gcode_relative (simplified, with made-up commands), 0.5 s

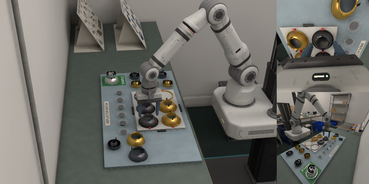R 544 134 77, 0 0 -100, 100 5 0, 70. Base. Camera 772 1612 1166, -10 -83 -54, -99 12 0

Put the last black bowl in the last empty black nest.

G91 G1 X26.0 Y73.1 Z35.6 A0.0 B-0.1 C19.9 S71.7
